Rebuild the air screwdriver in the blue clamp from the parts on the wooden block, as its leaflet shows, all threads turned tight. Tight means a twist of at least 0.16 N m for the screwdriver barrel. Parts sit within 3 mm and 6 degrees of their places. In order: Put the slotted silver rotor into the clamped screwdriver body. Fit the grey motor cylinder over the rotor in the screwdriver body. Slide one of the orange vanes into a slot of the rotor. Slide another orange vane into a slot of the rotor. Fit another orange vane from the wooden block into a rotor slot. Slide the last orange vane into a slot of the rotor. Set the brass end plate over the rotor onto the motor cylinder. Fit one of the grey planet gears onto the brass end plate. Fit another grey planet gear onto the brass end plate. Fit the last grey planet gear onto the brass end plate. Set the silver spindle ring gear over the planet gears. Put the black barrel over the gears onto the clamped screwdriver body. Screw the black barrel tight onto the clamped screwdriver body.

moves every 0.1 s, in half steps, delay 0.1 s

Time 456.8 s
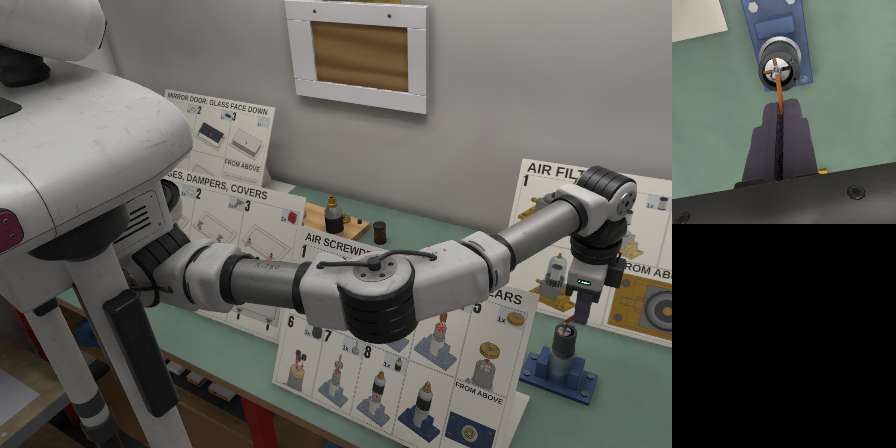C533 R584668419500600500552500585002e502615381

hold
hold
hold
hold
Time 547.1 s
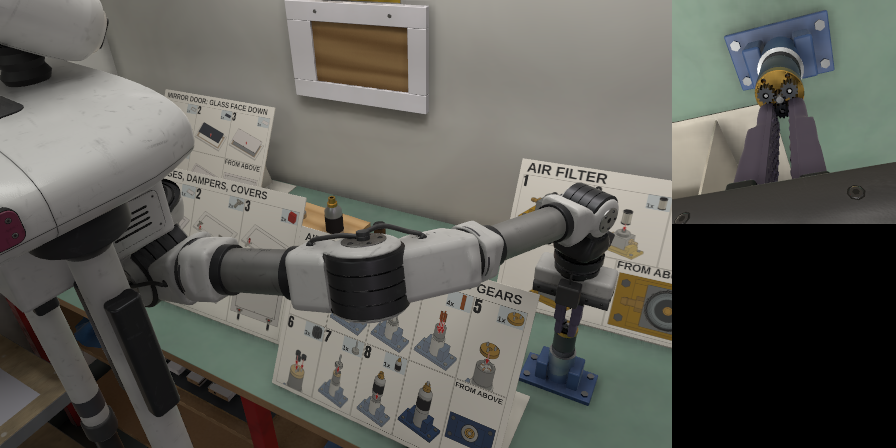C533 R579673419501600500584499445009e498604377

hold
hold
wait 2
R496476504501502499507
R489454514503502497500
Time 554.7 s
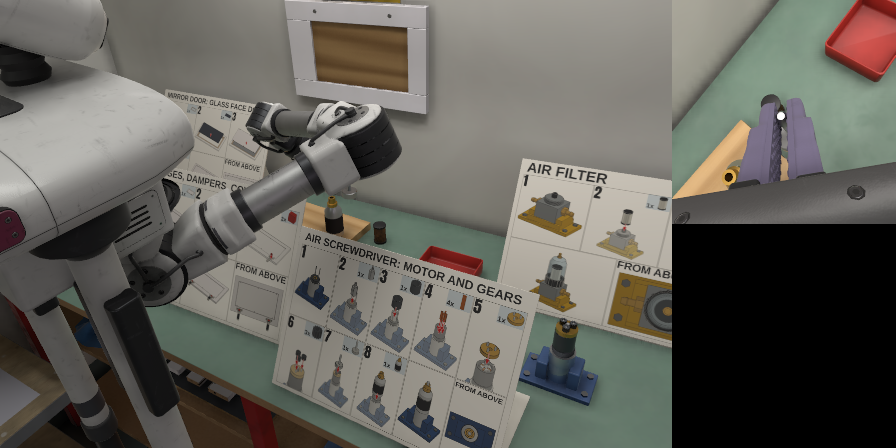C533 R498652524570570516521501402007e502592439

R572498409500522500500
R574500410500522500500
R572502409500520500500
R572502409500520500500
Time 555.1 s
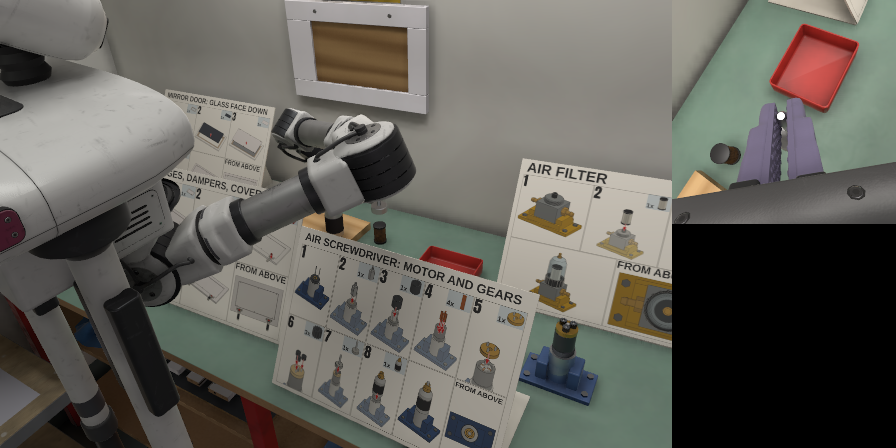C533 R513652505572570505506501400007e505591421

R572502409500520500500
R572502409500520500500
R571504410500520500500
R571504410500522500500
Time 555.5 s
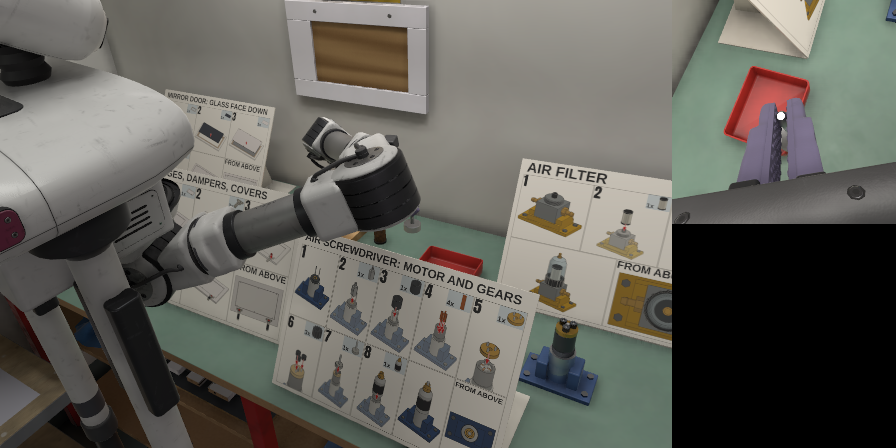C533 R528652486571570494491501400007e503591403

R572506409499522499500
R572506409499520499500
R571504410500520500500
R571504410500520500500
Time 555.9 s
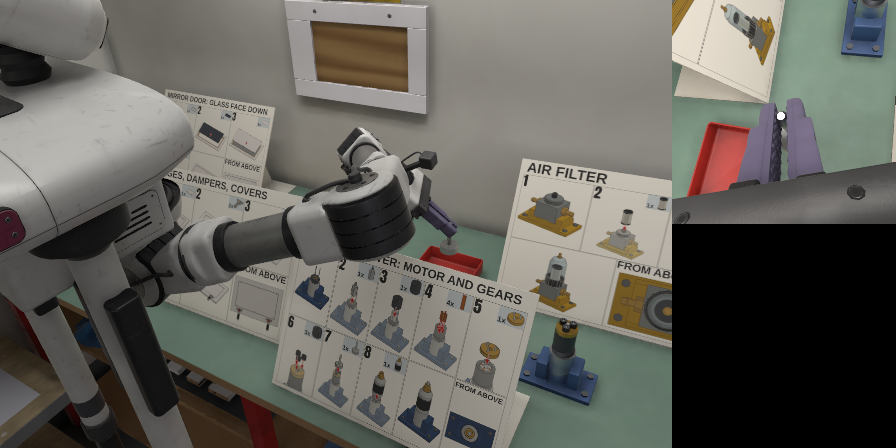C533 R544653467570570483476501403007e500592389

R571504410500520500500
R571504410500520500500e480502460
R571504410500520500500e484502468
R570504412500520500500
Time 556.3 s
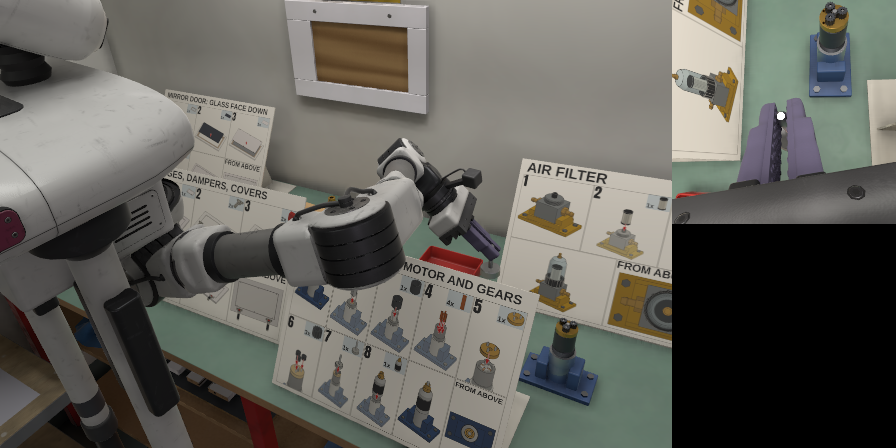C533 R559654448566570473462501407007e496593379

R568506413500520500500
R566506416499520499500
R548516438499516499500
R529526461500510497500
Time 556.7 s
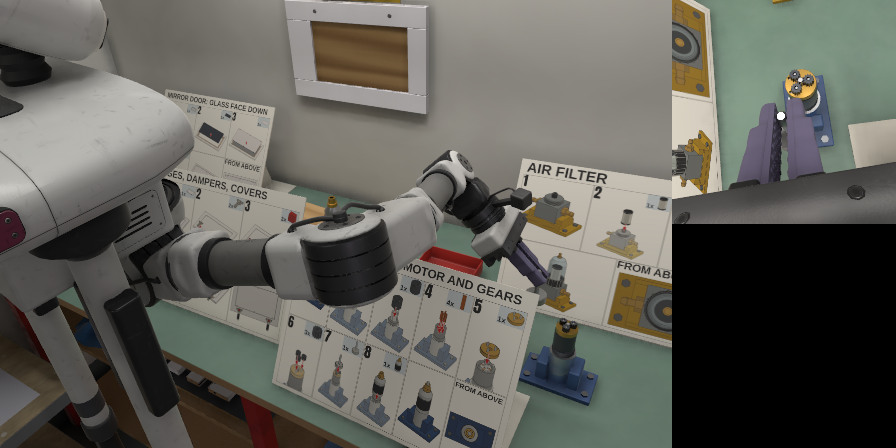C533 R573656429561570464449500414007e494595374

R512520484
R504508493500502500500
hold
hold
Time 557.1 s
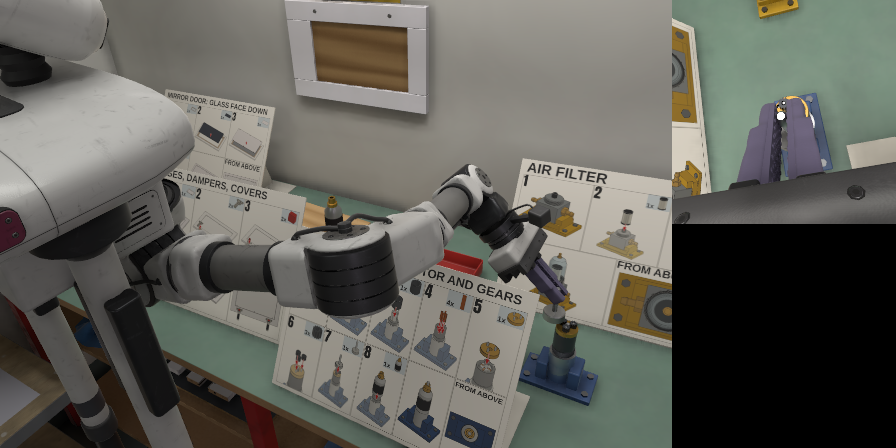C533 R577659424560570461445501417007e494598373

R510498495
R521498490
R525500485
R522502485501500499500
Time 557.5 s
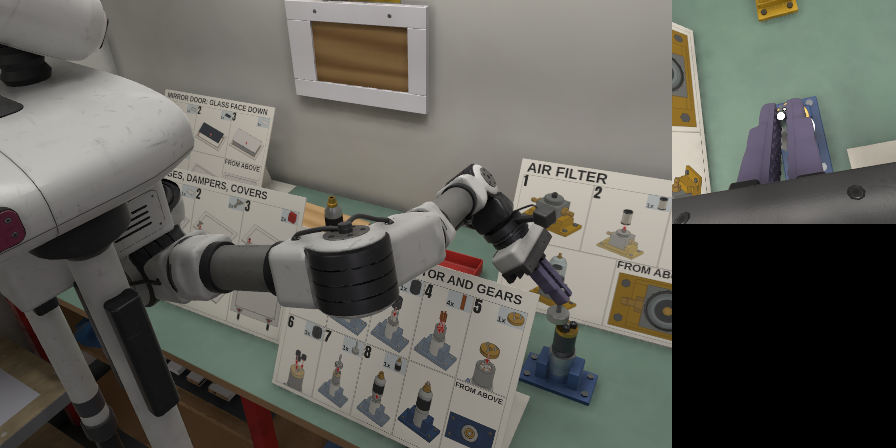C533 R579659423560570461445500417007e495598373

R512502490
hold
hold
hold
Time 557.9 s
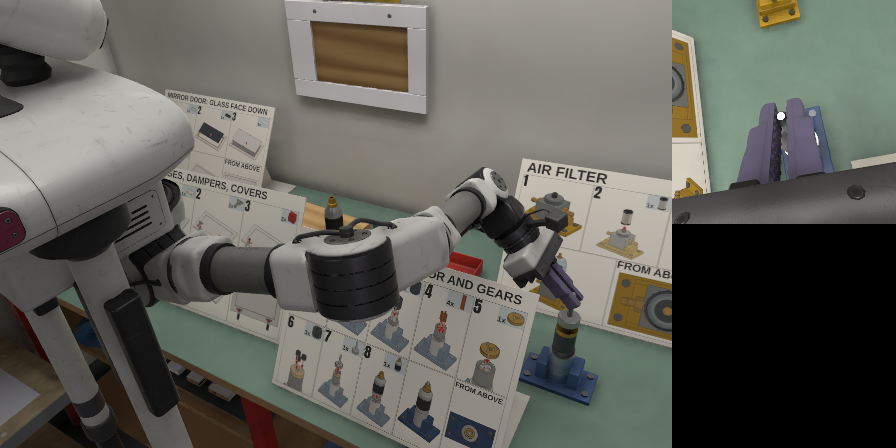C533 R582660421560570461445501417007e495599372

R500502500
R500506500
R501510501
R500512503
R499512501
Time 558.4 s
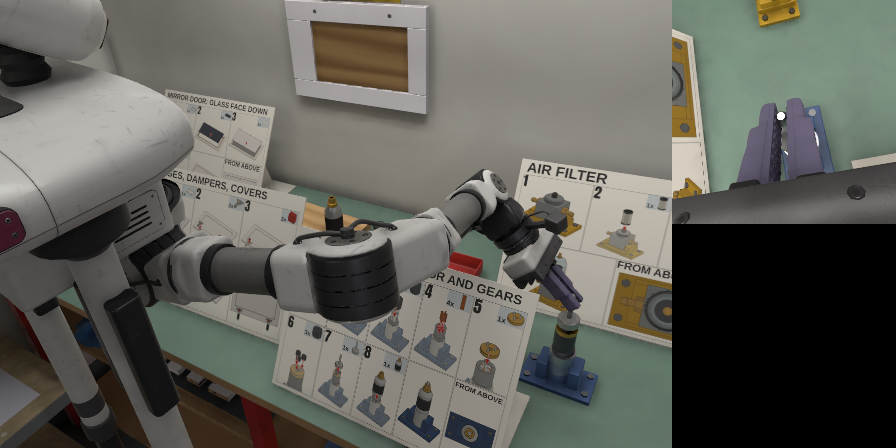C533 R582661421560570461445501417007e495600373

R499510499
R500508500
hold
R500504500
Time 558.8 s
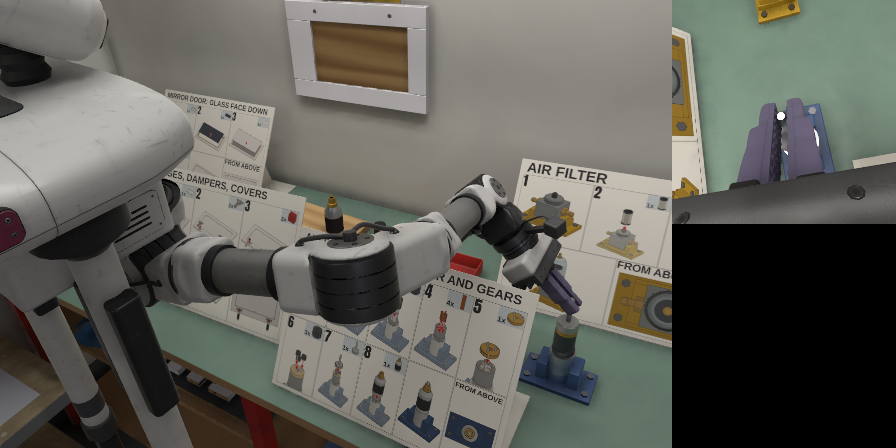C533 R582663421560570461445501417007e495601373

hold
hold
R500502500500500500510
R500500500500500500509
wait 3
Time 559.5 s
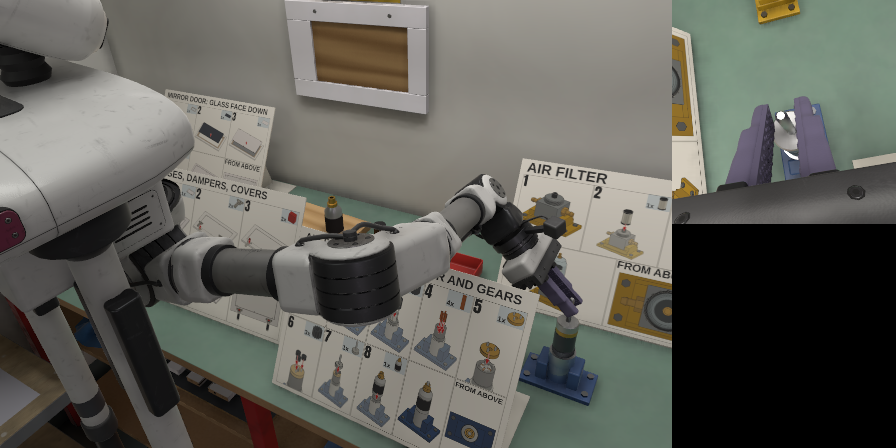C533 R582663421560570461445501417017e495601373

hold
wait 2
R500476500
R499452504500498503540
R485440522503488506540
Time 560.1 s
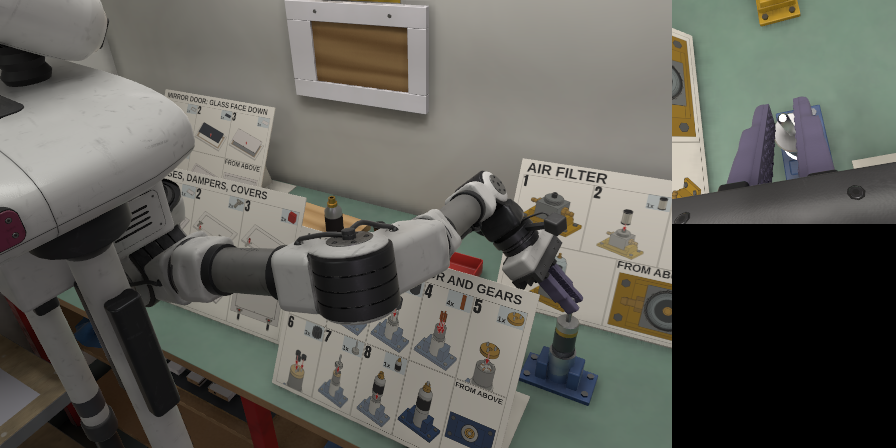C533 R582660421560570461445501417016e495600373

R470448543506478508540
R454474566506470511540
R441500582506466514528
R435516590505466515500
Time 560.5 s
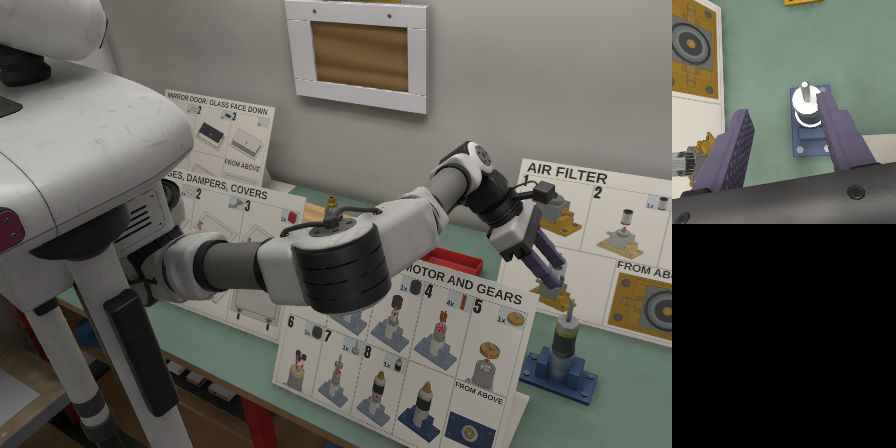C533 R575651431561575474460501408055e492594371

R432518590505466515500
R432516590505466515500e507500513
R433516588503466517500
R433516588502464516500
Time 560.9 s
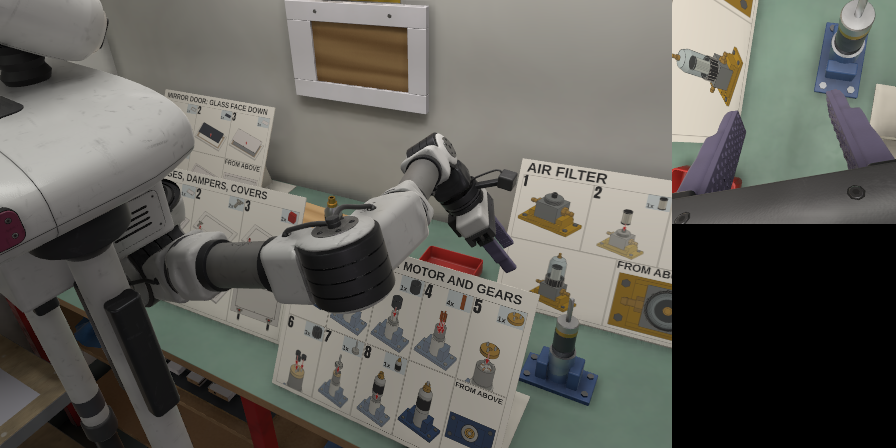C533 R561655450557582491483500401062e493595372

R433516588502464516500
R432516587500466517500
R432516587500466517500
R430516588499464516500
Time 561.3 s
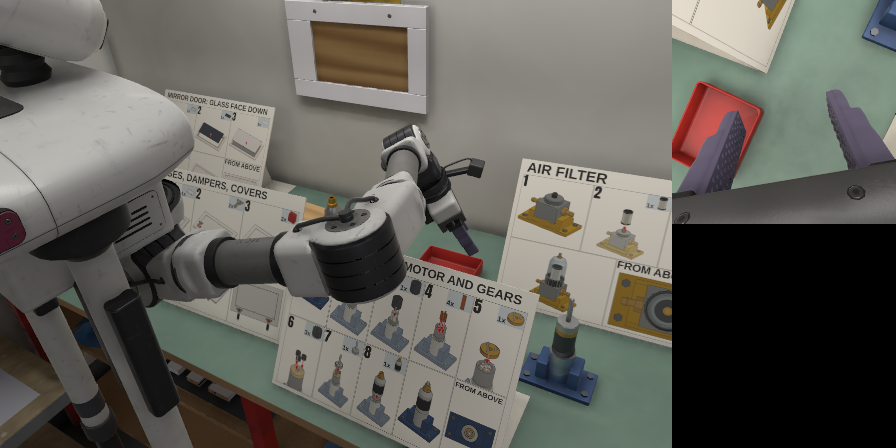C533 R547658469548588504509500400062e497596378

R430516585496464516500
R430516585496466516500
R432516584496466516500
R432514584495466514500
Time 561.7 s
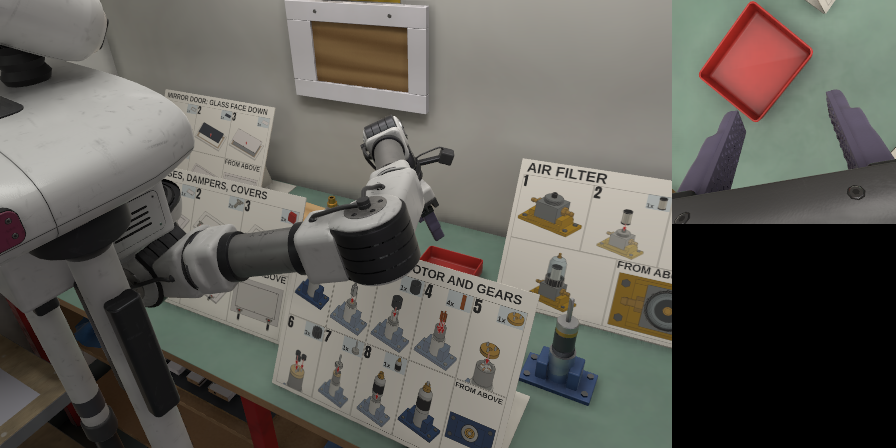C533 R532662487535593513533500406062e502599388

R430514583493466513500
R430516583493466513500
R430516583492466514500
R431514581490464513500
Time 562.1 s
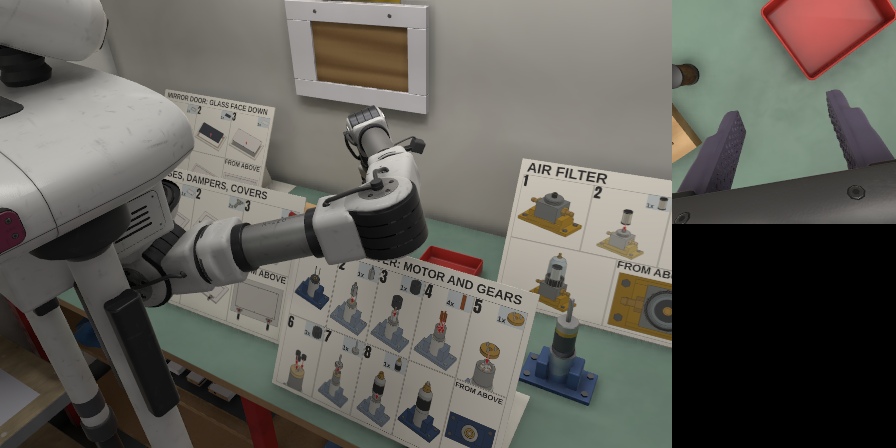C533 R517665504523596515556500417062e506601403

R431512581492464512500
R431514581490466510500
R431514581489466512500
R432514581488466510500
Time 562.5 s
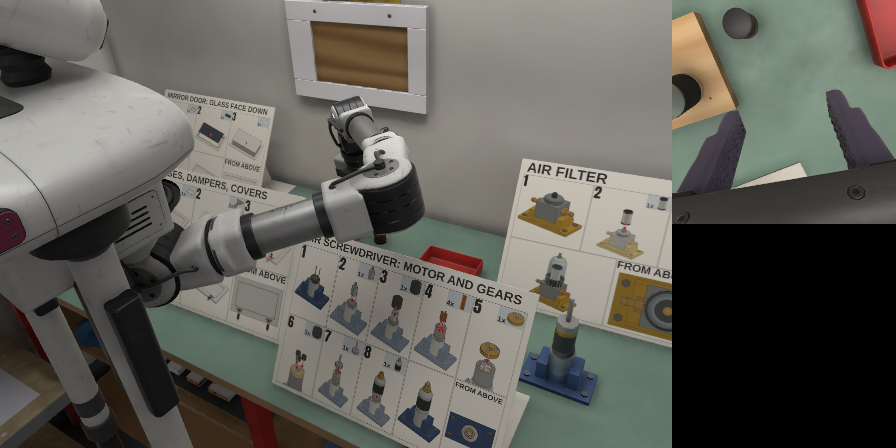C533 R503668521511599512575500434062e508604422

R433514580489466509500
R434514578489466506500
R438512574489468506500
R451508561490474505500
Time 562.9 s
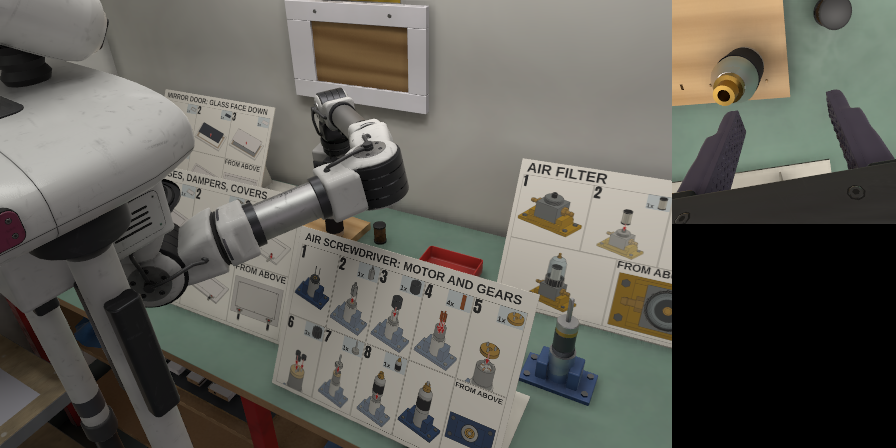C533 R489671538503600504589500454062e505607444

R466506542493482504500
R482504522497490503500
hold
hold
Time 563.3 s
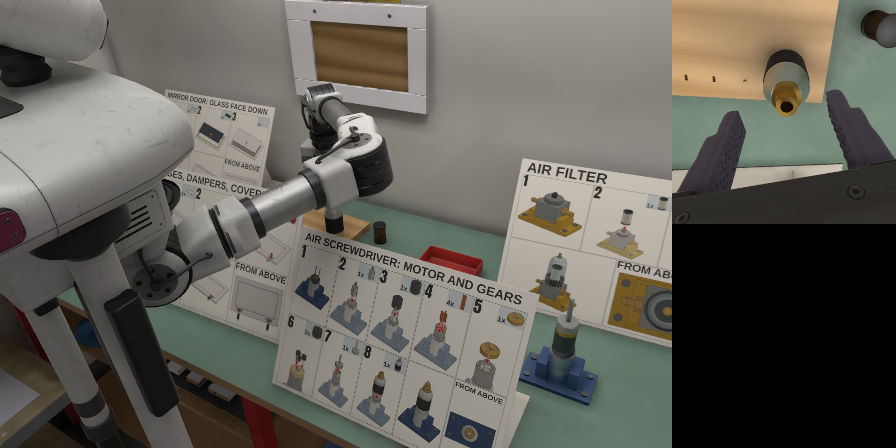C533 R482672545500600500594500465062e500609457

hold
R501520499
R503542497
R503558497
R500558500501500499500
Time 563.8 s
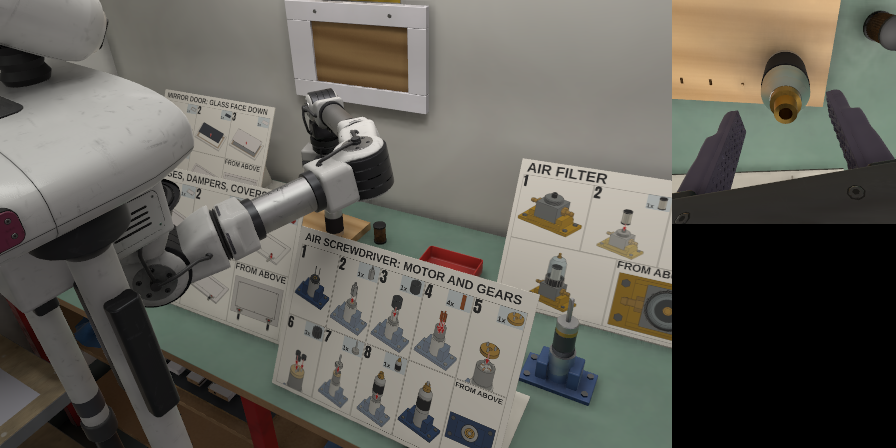C533 R483676545500600500594500465062e501611457

R499554499
R500544500
R500530500
hold
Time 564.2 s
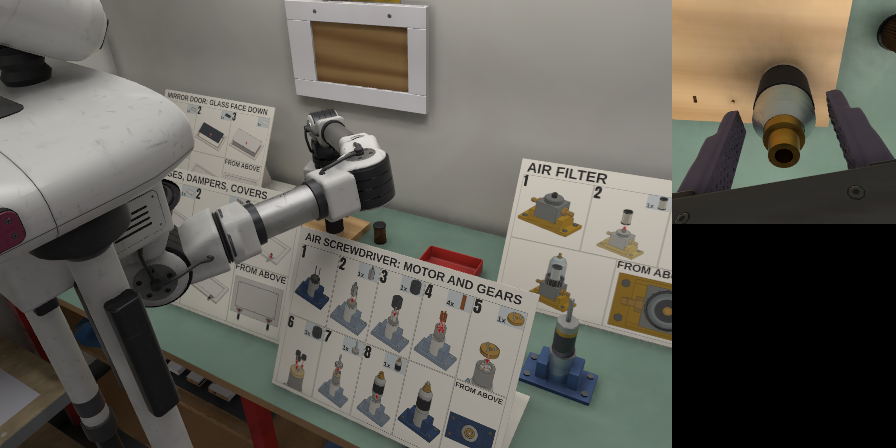C533 R483687545500600500594500465062e501617457

R500504500
R500500500500500500472
hold
R500500500
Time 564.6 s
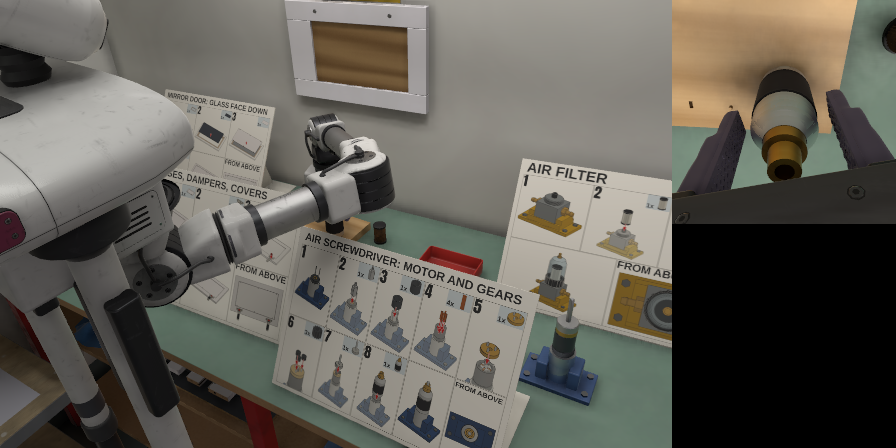C533 R483689545500600501594500465062e501617457

hold
hold
hold
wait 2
R501480499500498500500
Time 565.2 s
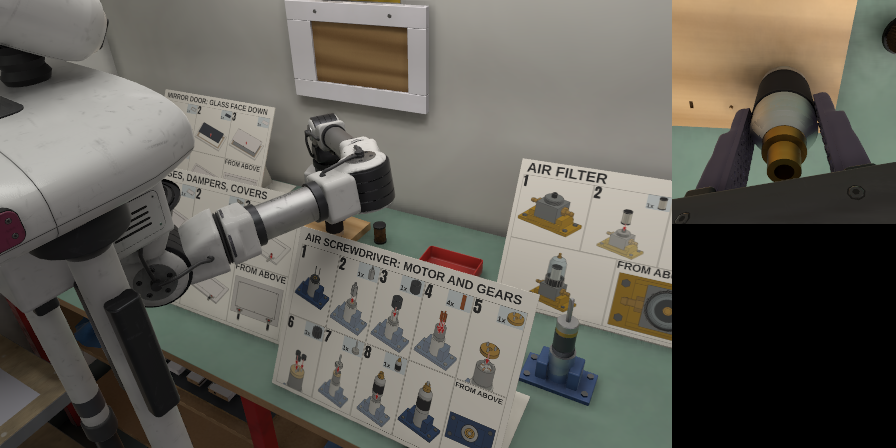C533 R483689545500600501594500465044e501617457

R505460491500492500500
R525448468500484500500
R544452445500478500500
R559460426500474500500
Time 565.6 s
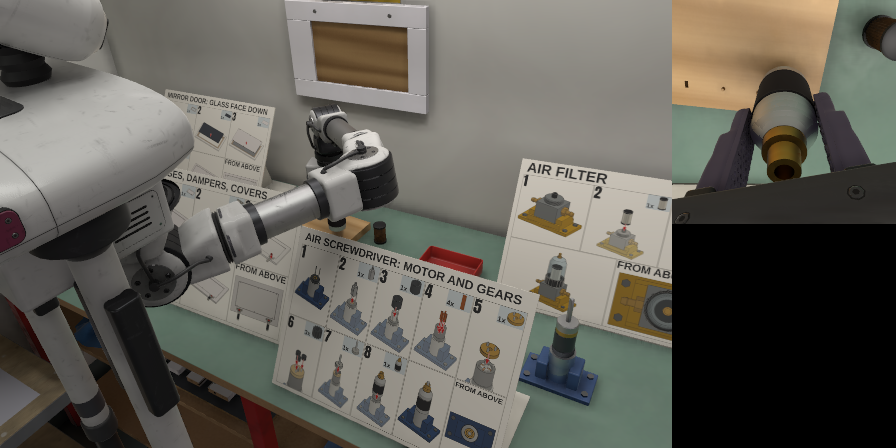C533 R486681541501600501596500472044e502614454

R564466420500472500500
R566470416499472501500
R566470416499472501500
R566472416500470500500e512494412
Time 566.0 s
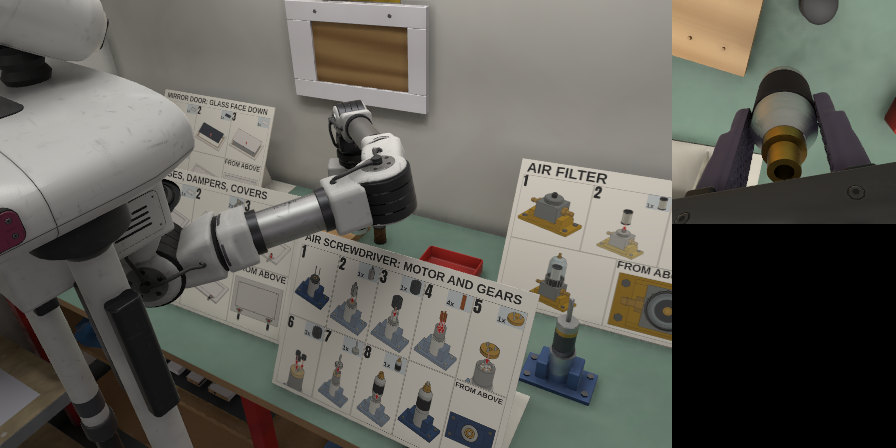C533 R499674524500600501600500492044e507610436

R566472416500470500500e508498413
R566472416499472501500
R567472418497472500500
R567472418499472499500
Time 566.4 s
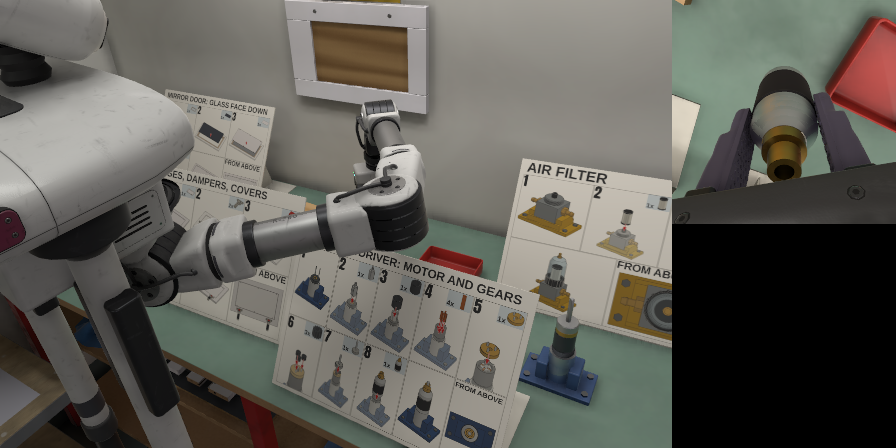C533 R513668506500600501599500514044e509608418

R566472416500472500500
R566470416500472500500
R566470416500472500500
R567472418500472500500
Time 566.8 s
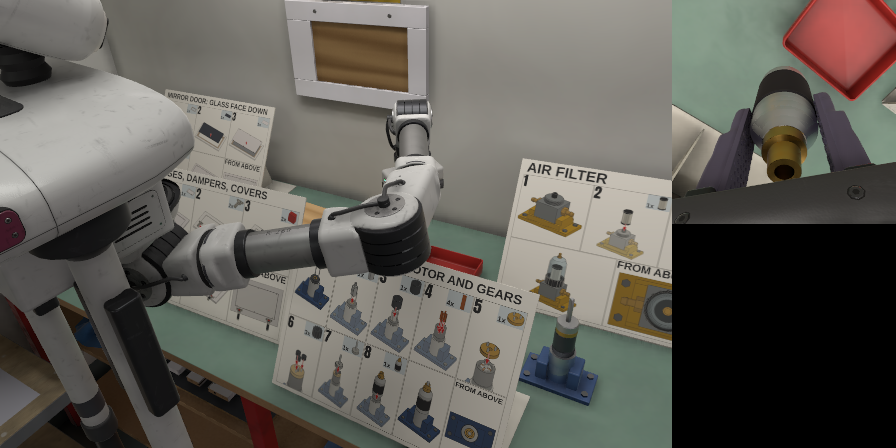C533 R527662489500600500594500534044e507607402

R567472418500472500500
R566472416499470499500
R566470416499470499500
R567470418500472500500
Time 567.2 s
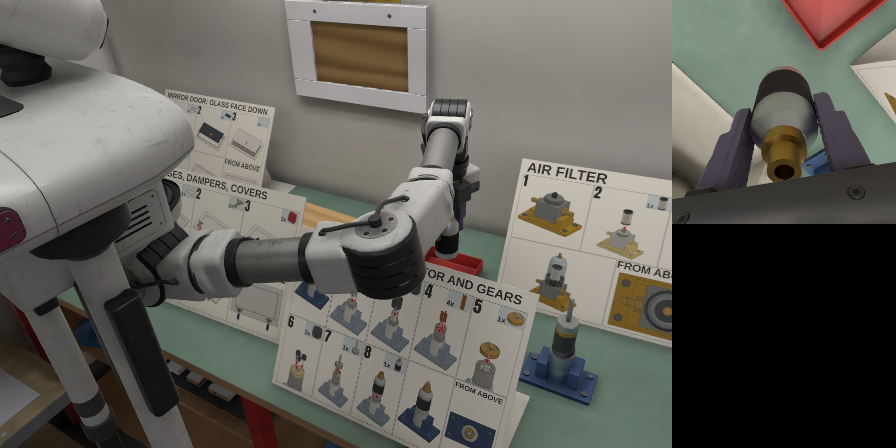C533 R541657471501600500585499553044e504606390

R567472418500472500500
R567472418499472499500
R566470416499472499500
R564470418500470500500
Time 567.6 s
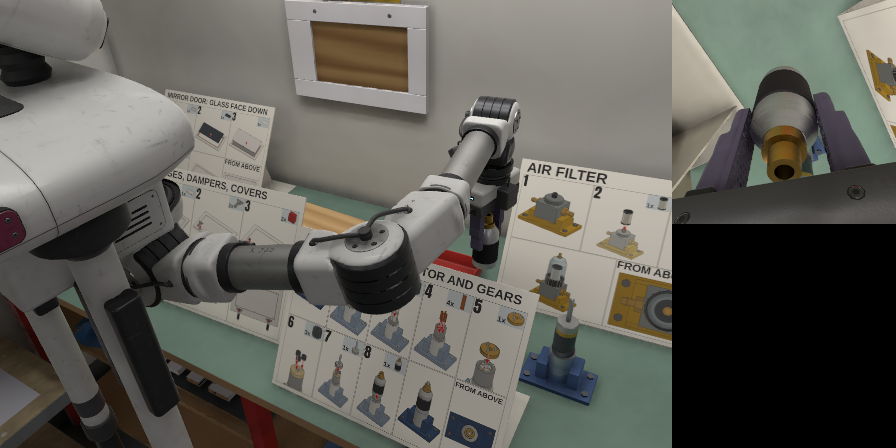C533 R555651454501600500573500569044e501605383

R566472416500470500500
R567472418499472499500
R568472416499472499500
R567474418499472499500
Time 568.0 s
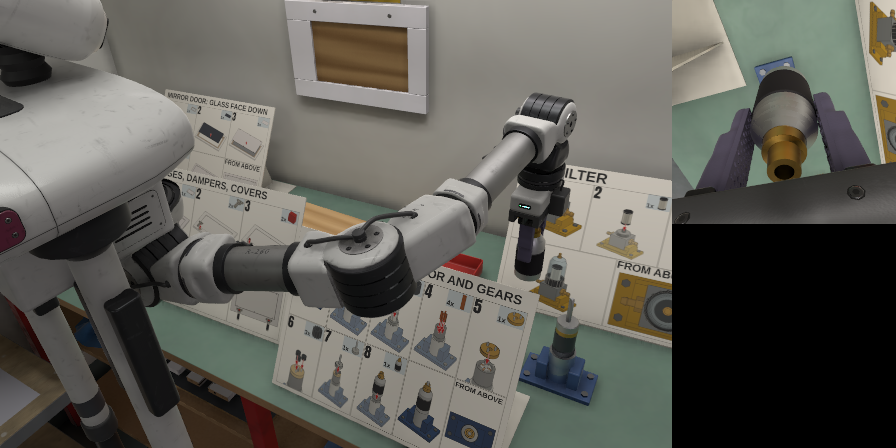C533 R569645436500600500557500582044e500603380

R563486422499472499500
R544528445499472499500
R523570472500472497500
R508580491501480499500
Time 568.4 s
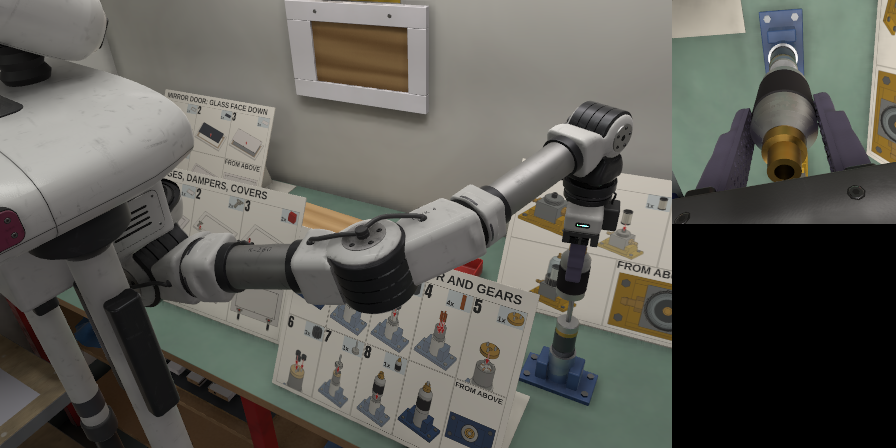C533 R580646422500600500539500592044e501604382

R501560499500488500500
R499530501
hold
R500500500
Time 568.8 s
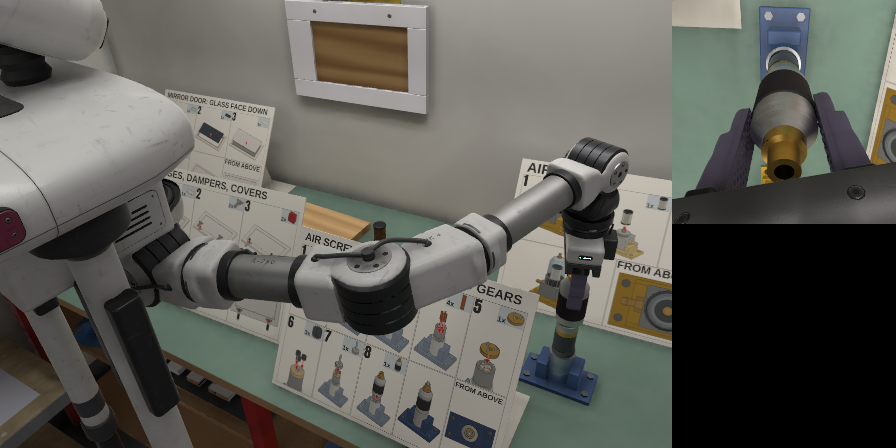C533 R580657422501600500531500595044e501610379

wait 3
R499500501
R499506501
R500510500
R500512500
R500510500
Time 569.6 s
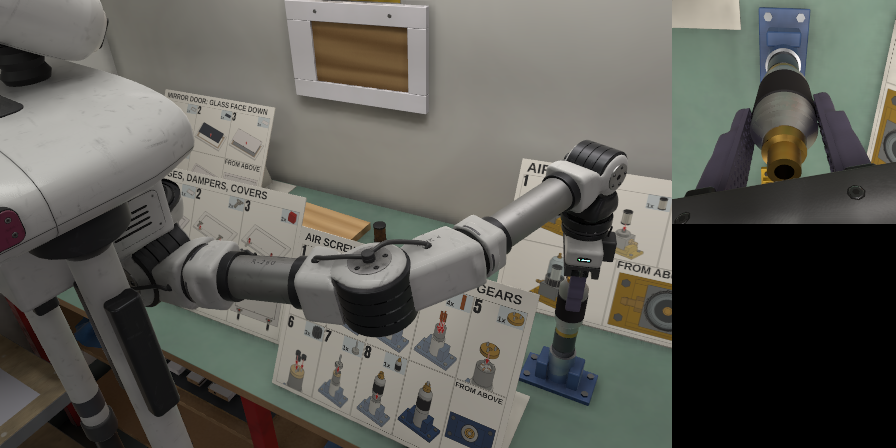C533 R580658422501600500532500595044e501611379

R500510500
R500510500
R500510500
R499510499
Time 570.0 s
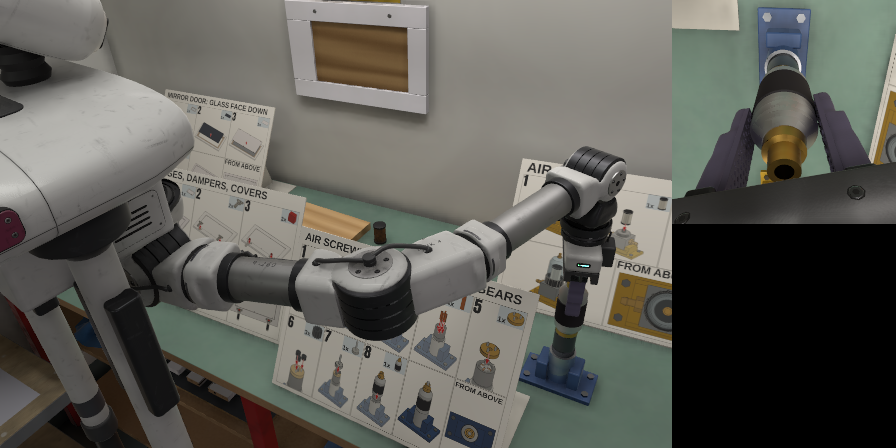C533 R580661422501600500531500595044e501612379

R499512499
R500512500
R500512500
R500510500
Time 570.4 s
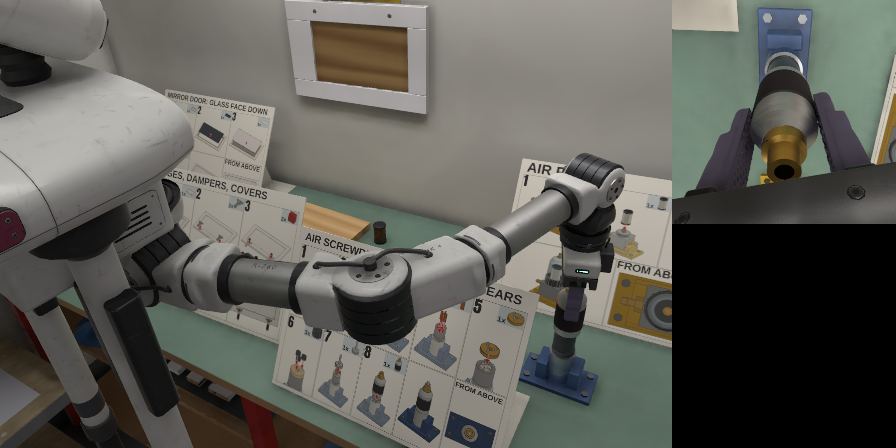C533 R580663422501600500531500595044e501613379

R500510500
R500510500
R500510500
R500510500
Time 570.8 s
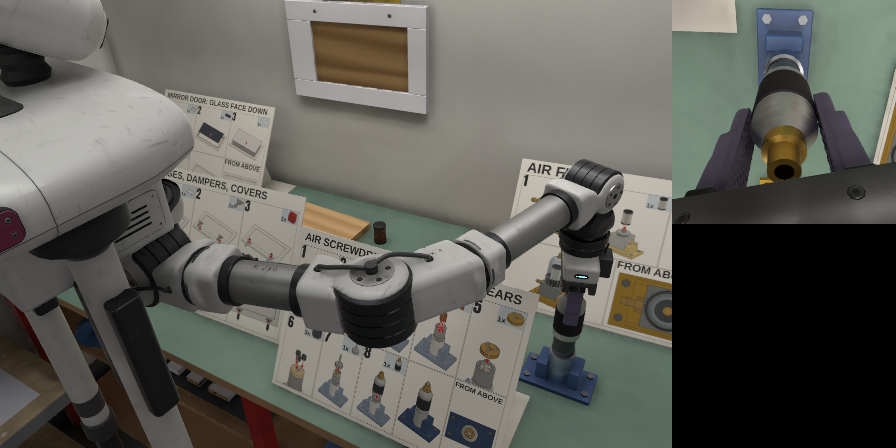C533 R580666422501600500531500595044e501614378

R500510500
R500512500
R500512500
R500512500
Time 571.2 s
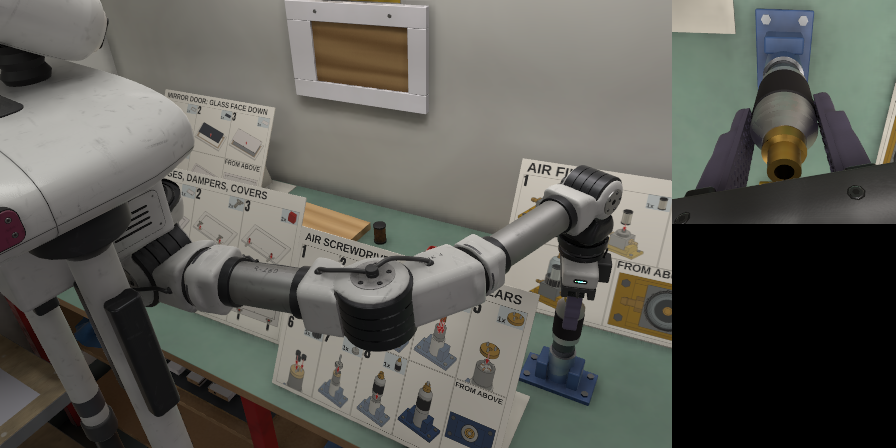C533 R580668422501600500531500595044e501615378

R500510500
R500510500
R500510500
R500512500
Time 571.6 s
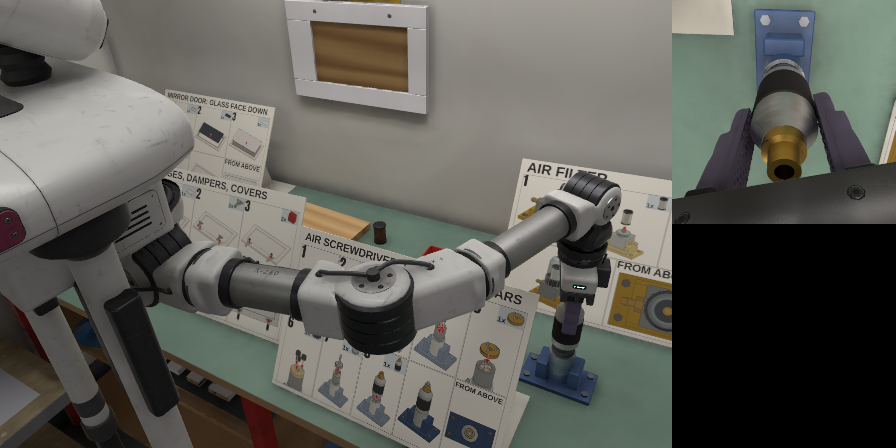C533 R580671422501600500531500595044e501617378

R500512500
R500510500
R500510500
R500510500
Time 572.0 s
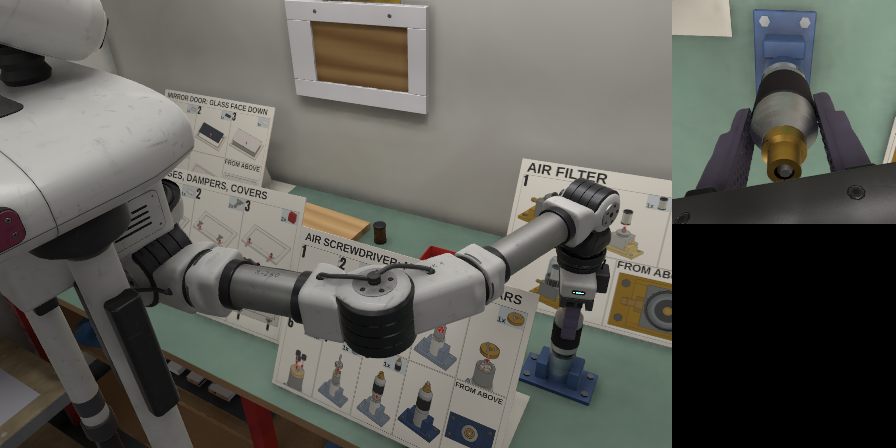C533 R580673422501600500531500595044e501618378

hold
R500500500
hold
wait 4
R501500501500542500500
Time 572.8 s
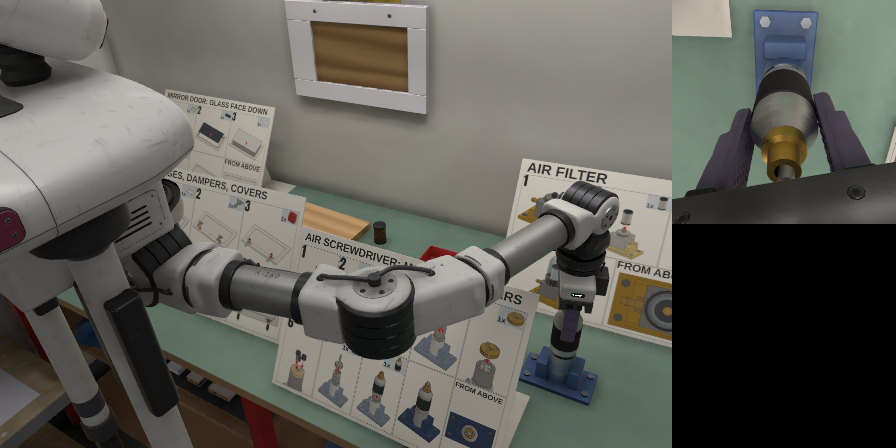C533 R580674421501600500532500595044e501618378

R501500501500586500500
R501500501501606499500
R500500500501608499500
R500500500501608499500
